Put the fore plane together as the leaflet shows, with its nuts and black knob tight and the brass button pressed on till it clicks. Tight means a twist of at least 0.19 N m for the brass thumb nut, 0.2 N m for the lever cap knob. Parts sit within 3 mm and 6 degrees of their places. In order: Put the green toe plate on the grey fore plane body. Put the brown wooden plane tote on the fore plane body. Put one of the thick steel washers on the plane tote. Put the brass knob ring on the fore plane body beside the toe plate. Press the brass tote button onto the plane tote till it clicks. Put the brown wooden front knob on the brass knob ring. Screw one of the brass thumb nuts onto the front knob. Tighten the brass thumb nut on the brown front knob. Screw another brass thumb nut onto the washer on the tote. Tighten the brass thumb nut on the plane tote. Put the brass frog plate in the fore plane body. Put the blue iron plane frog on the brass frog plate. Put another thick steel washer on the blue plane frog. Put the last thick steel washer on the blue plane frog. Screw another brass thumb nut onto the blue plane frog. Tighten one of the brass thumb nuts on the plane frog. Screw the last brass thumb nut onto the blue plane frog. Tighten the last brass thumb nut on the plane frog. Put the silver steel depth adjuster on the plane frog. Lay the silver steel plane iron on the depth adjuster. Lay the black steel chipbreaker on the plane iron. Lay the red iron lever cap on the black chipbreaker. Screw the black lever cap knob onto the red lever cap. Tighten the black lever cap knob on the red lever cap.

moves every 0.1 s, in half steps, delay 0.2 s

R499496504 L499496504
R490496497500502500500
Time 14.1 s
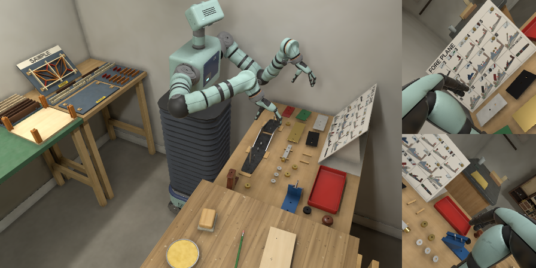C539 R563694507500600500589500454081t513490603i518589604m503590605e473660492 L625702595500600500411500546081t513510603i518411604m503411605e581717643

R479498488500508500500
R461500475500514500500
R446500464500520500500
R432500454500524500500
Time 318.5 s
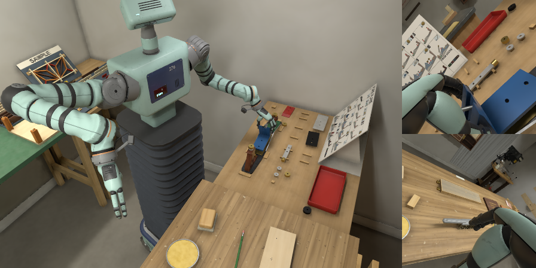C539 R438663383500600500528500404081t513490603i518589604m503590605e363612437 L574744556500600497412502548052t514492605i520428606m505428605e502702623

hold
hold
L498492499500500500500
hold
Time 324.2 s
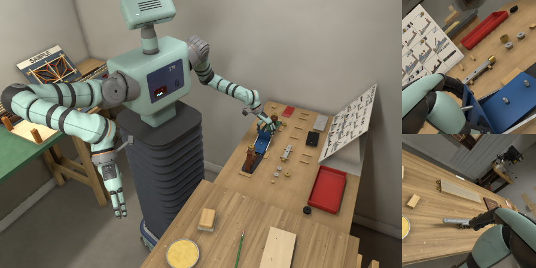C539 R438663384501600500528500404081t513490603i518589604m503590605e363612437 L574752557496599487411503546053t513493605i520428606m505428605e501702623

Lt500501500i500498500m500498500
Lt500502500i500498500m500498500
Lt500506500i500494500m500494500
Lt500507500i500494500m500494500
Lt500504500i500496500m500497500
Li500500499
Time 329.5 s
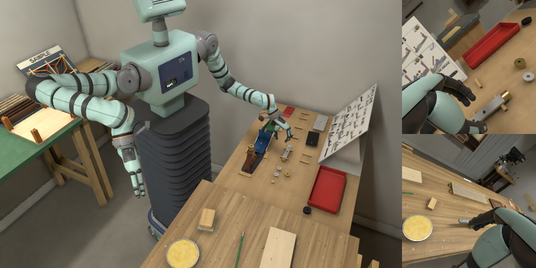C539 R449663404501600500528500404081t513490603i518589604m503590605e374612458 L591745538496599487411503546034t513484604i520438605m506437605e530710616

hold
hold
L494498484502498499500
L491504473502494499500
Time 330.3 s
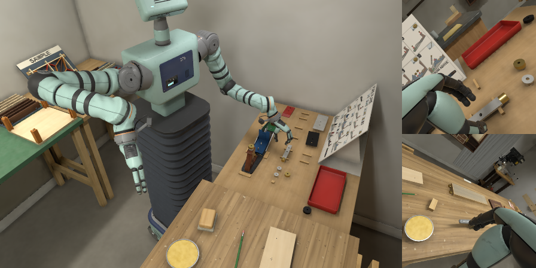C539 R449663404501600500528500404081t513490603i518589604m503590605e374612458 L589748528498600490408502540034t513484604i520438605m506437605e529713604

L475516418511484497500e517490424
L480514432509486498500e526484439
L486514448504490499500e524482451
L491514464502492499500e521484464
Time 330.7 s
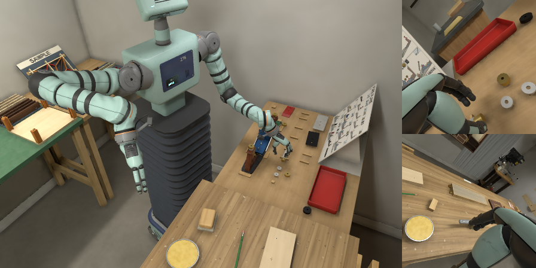C539 R449664404501600500528500404081t513490603i518589604m503590605e374612458 L584753510500600499404500529034t513484604i520438605m506437605e531711586

L495516482e512490479
L497514495500498500500e503496488
L498504499
hold
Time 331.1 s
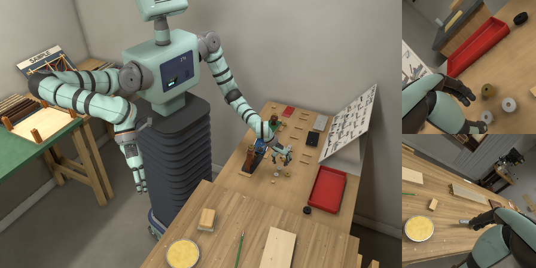C539 R449663404501600500528500404081t513490603i518589604m503590605e374612458 L583757505501600500403501525034t513484604i520438605m506437605e534709581

L499498502
hold
L501500504
L502514507499500502500
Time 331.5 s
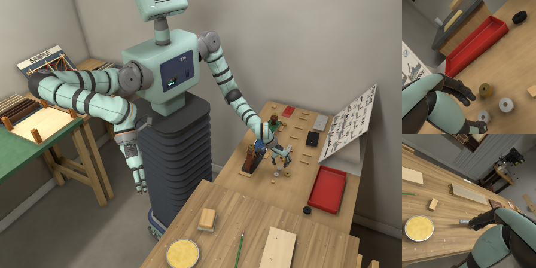C539 R449664404501600500528500404081t513490603i518589604m503590605e374612458 L583757504501600500403501525034t513484604i520438605m506437605e534709581

L502526509
L502526509
L501520504
L499514502
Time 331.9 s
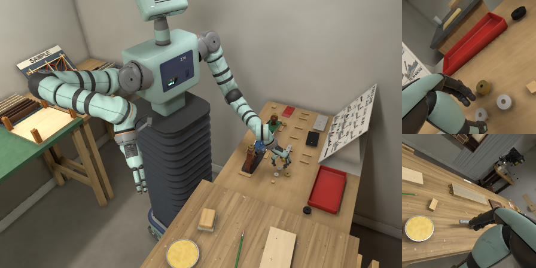C539 R449664404501600500528500404081t513490603i518589604m503590605e374612458 L583762505500600500403500525034t513484604i520438605m506437605e534709581

L499508502
hold
hold
Lt500497500i500502500m500502500
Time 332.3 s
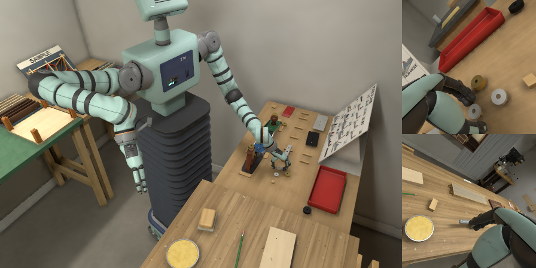C539 R449664404501600500528500404081t513490603i518589604m503590605e374612458 L583764505500600500403500525034t513484604i520438605m506437605e534709581

Lt500495500i500505500m500504500
Lm500504500
Lt500496500i500505500m500505500
Lt500496500i500505500m500504500
Li500505500m500504500
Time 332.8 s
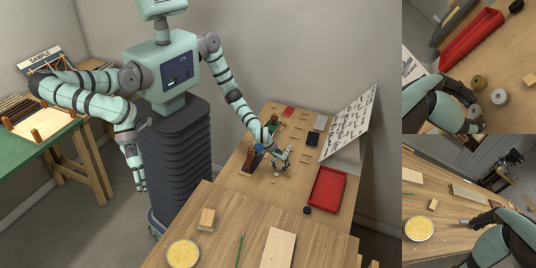C539 R449664404501600500528500404081t513490603i518589604m503590605e374612458 L583764505500600500403500525025t513479604i520443605m506441605e534709581

Lt500496500i500505500m500504500
Lt500496500i500505500m500504500
Li500505500m500505500
Lt500499500i500501500m500501500
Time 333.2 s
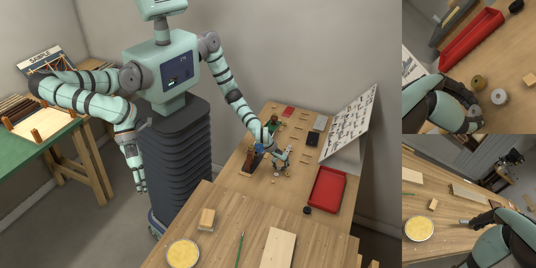C539 R449664404501600500528500404081t513490603i518589604m503590605e374612458 L583764505500600500403500525017t513476604i520448605m506446605e534709581

Lt500495499i499502499m500502499
Lt501491497i499503498m499503498
Lt501489497i499504498m499504498
hold
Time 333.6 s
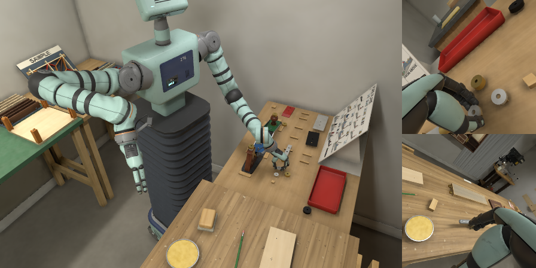C539 R449664404501600500528500404081t513490603i518589604m503590605e374612458 L584764505500600500403500525015t513475604i520449605m506446605e534709581

Lt501490497i499506499m500506498
hold
hold
L499486504
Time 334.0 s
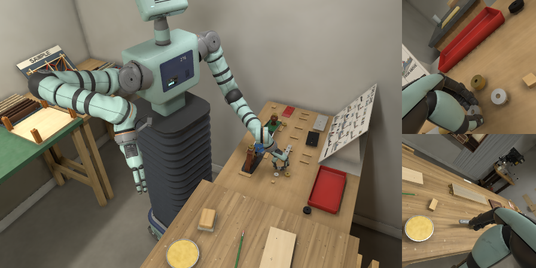C539 R449664404501600500528500404081t513490603i518589604m503590605e374612458 L583764505500600500403500525013t513474604i520449605m505447605e534709581

L498474508
L495470517500502500500
L494468529500504500500
L486470550500506500500e493512554
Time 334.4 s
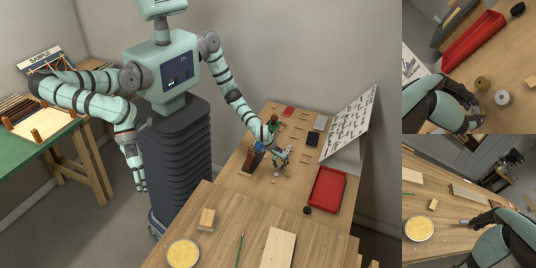C539 R449664404501600500528500404081t513490603i518589604m503590605e374612458 L583760507500600500403500525013t513474604i520450606m505447605e533710583

L478474569500508500500e489514576
L473478588500510500500e482512593
L470480600500512500500
L470482598500512500500t500490497
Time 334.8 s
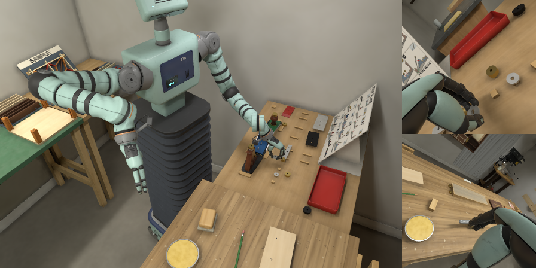C539 R449664404501600500528500404081t513490603i518589604m503590605e374612458 L578754521500600500405500531013t513474604i520450606m505447605e530713599

L473484588501510502500
L478488577501508502500
L481492565500508500500e490482572
L486500550500506500500e494482557
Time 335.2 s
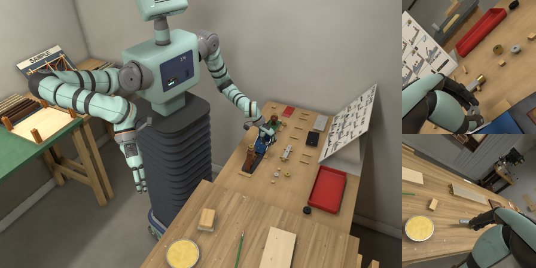C539 R449663404501600500528500404081t513490603i518589604m503590605e374612458 L572751540500600499408500538013t513474604i520450606m505447605e525711619

L490510537502504501500e493486538
L494514521
L498514508
hold
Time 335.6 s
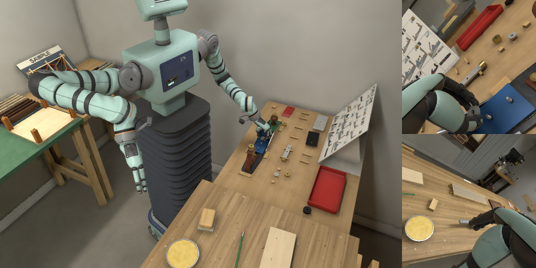C539 R449663404501600500528500404081t513490603i518589604m503590605e374612458 L569753548500600500409500542013t513474604i520450606m505447605e523708628

hold
hold
hold
L497502495
L493508490
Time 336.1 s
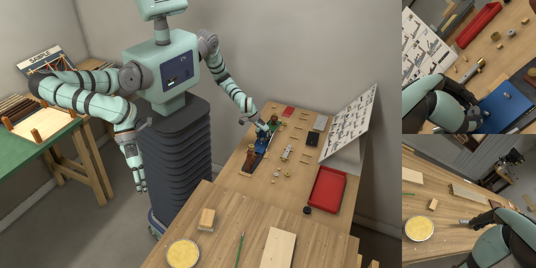C539 R449664404501600500528500404081t513490603i518589604m503590605e374612458 L569754548500600500409500542013t513474604i520450606m505447605e523708629

L494510492498500501500
L499510498
L499506502
hold
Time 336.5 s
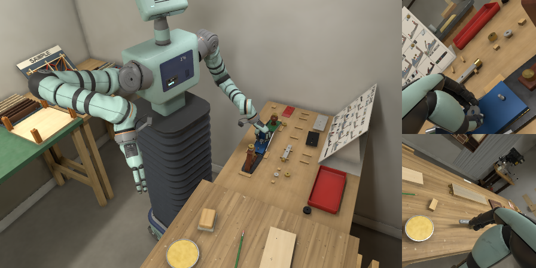C539 R449664404501600500528500404081t513490603i518589604m503590605e374612458 L568756546499600499409500542013t513474604i520450606m505447605e523709627

hold
L501498502t499491498
hold
hold
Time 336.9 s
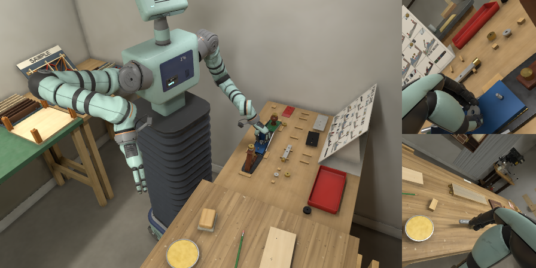C539 R449664404501600500528500404081t513490603i518589604m503590605e374612458 L568757546499600499409500542013t513474604i520450605m505447605e523709627

L500500500501500498500
L500502500502500499500t501490497i500504498
L499502502
L499504502
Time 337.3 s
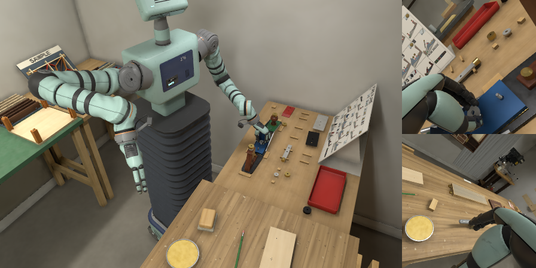C539 R449664404501600500528500404081t513490603i518589604m503590605e374612458 L568757546500600500409500542013t511475604i520451605m505447605e522709627

L501506502
L502506501
L500502500
hold
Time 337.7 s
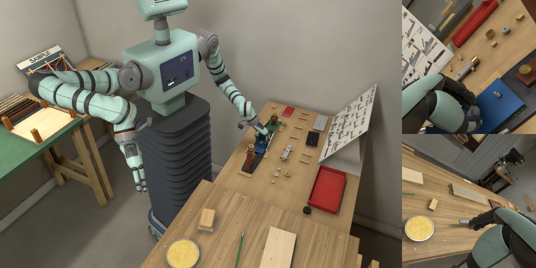C539 R449664404501600500528500404081t513490603i518589604m503590605e374612458 L568759546500600500409500542013t512475604i520451605m505447605e522709626

Lt502490497
hold
hold
L499500502
L499502502
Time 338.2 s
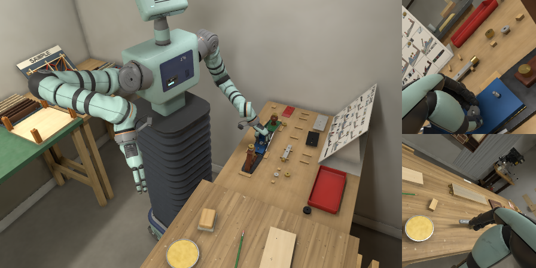C539 R449664404501600500528500404081t513490603i518589604m503590605e374612458 L568759546500600500409500542013t512475604i520450605m505447605e522709626

L501504502
L501502502498500499500t501493498i499503499m500504498
Lt500497500i500501500m500502500
Lt500501500i500499500m500499500
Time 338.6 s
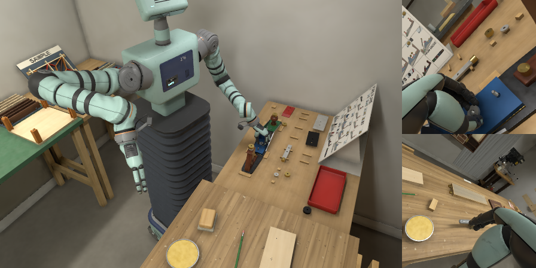C539 R449664404501600500528500404081t513490603i518589604m503590605e374612458 L568760546500600500409500542013t513475604i520450605m505447605e522709627

Li500499500m500499500
Lt500502500i500498500m500498500
L499500502t500503500i500498500m500497500
Lt500507500i500492500m500494500
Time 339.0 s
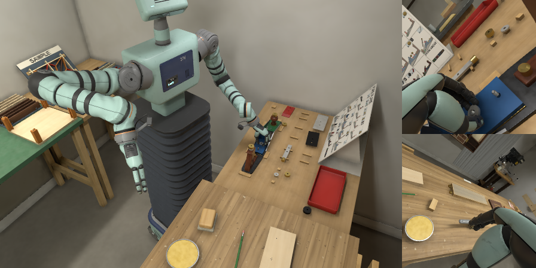C539 R449664404501600500528500404081t513490603i518589604m503590605e374612458 L568760546500600500409501542016t512476604i521448605m505445605e522709627

Lt500508500m500493500
Lt500508500i500493500m500493500
Lt500507500m500495500
hold
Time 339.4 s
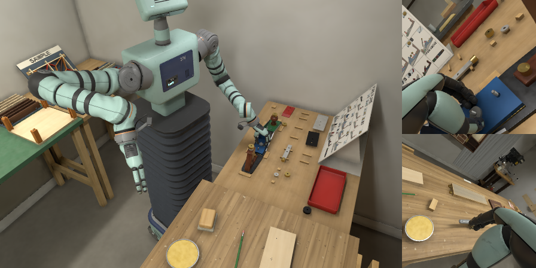C539 R449664404501600500528500404081t513490603i518589604m503590605e374612458 L568760546500600500409500542029t512482604i521441605m505439605e522709627

hold
Lt500499500i499500500
Lt501493500i499502500m500502500
Lt501488499i499504499m500505499
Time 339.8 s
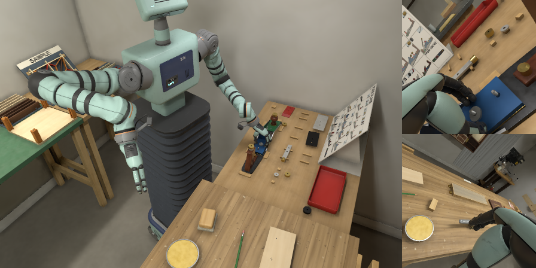C539 R449664404501600500528500404081t513490603i518589604m503590605e374612458 L568760546500600500409501542034t512485604i521440605m505437605e522709627

L502496501t501488498i499505499
L502486501t501490498m500504499
L501472496500502500500t499508501i500495501m500497501
L504464478500516500500
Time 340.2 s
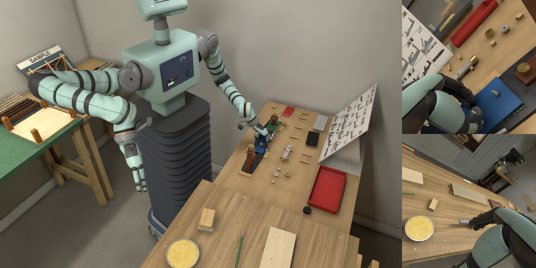C539 R449664404501600500528500404081t513490603i518589604m503590605e374612458 L568759546500600499409501542018t514474603i519444604m505441604e522709627

L509464453500532500500i501494501e557486483
L514470429499546502500e582478469
L519478412499558502500
L520486402500564500500
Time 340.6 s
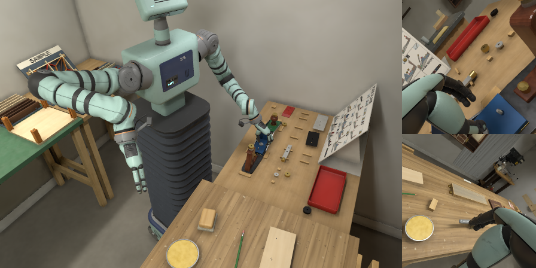C539 R449664404501600500528500404081t513490603i518589604m503590605e374612458 L570752534500600500424500565033t512484604i520438605m505438605e533707623

L520492400500564500500
L519498404499562502500
L517502409498560501500
L514506421498554501500
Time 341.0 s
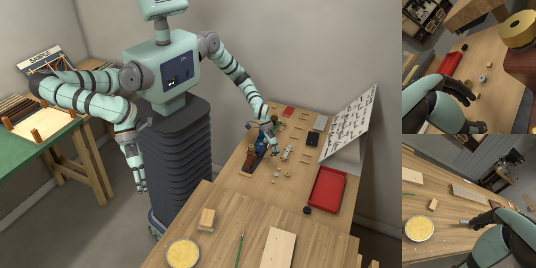C539 R449664404500600500528500404081t513490603i518589604m503590605e374612458 L575752512500600501463499593034t512484604i520438605m505438605e552699608

L513508433498546501500
L511512447498534501500
L509514461498524499500
L504514478498516499500
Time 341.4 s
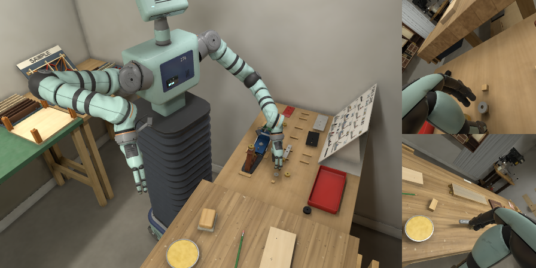C539 R449664404500600500528500404081t513490603i518589604m503590605e374612458 L578755498499600500493500600034t512484604i520438605m505437605e560692591

L500512492498508499500
hold
L499500502
hold
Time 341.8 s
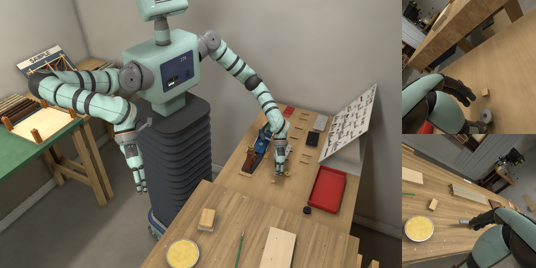C539 R449664404501600500528500404081t513490603i518589604m503590605e374612458 L578757496500600500499500600034t512484604i520438605m505437605e559692586

hold
L499512504
L498524506502500501500
L498524506
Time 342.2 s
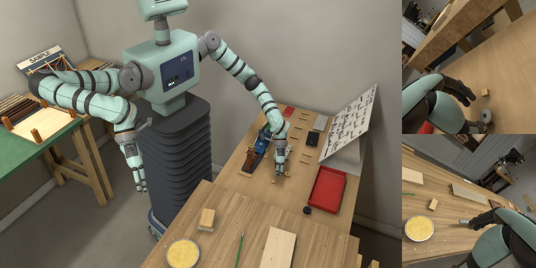C539 R449664404501600500528500404081t513490603i518589604m503590605e374612458 L578759496500600500499500600034t512484604i520438605m505437605e558692585

L499520504
L499512502
L499506502
hold
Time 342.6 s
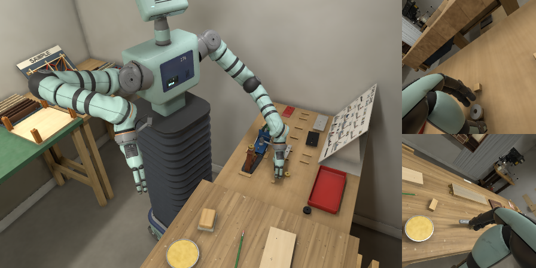C539 R449664404501600500528500404081t513490603i518589604m503590605e374612458 L578764496499600501499499600034t512484604i520438605m505437605e557694583

hold
Lt501497500i500503500m500503500
Lt501494500i500505500m500505500
Li500505500
Li500505500m500505500
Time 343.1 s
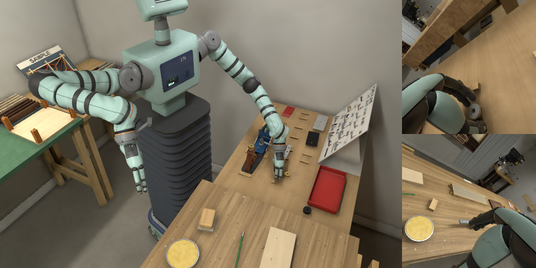C539 R449664404501600500528500404081t513490603i518589604m503590605e374612458 L578764496500600501499499600027t513481604i520441605m505441605e557694583

Lt500496500i500505500m500505500
Li500505500m500505500
Lt500496500i500505500m500505500
Lt500496500i500506500m500505500
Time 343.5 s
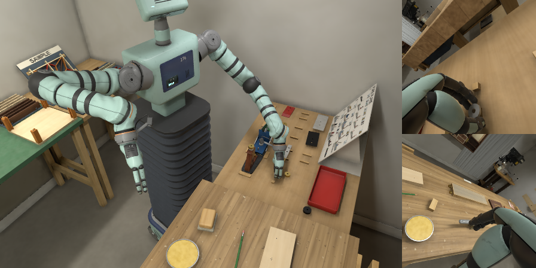C539 R449664404501600500528500404081t513490603i518589604m503590605e374612458 L578764496500600501499499600018t513477604i520446606m505446605e557694583

Lt500499500i500501500m500501500
Lt500495499i499502499m500502499
Lt501490497i499503498m500503498
Lt501489497i499505498m500504498
